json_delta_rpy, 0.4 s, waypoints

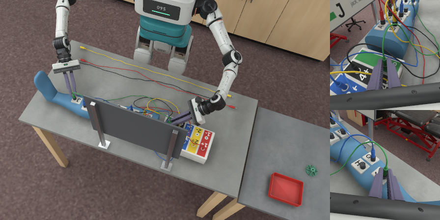R 675 -309 119, 67 43 -60, 54 -84 0, 11. L 666 220 94, 37 -73 -58, -89 -45 0, 11. Base. Camera 1360 262 1449, -48 -6 -87, -26 96 8

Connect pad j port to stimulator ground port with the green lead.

{"right": {"position": {"x": 0.0, "y": -0.1, "z": 2.9}, "rotation": {"roll": 0.5, "pitch": -0.2, "yaw": 0.0}, "grip": 0.21}, "left": {"position": {"x": -0.1, "y": 0.0, "z": 1.9}, "rotation": {"roll": -0.2, "pitch": -0.5, "yaw": 0.0}, "grip": 0.20}, "base": {"forward": 0.1, "left": 0.0, "turn_left": 0.0}}
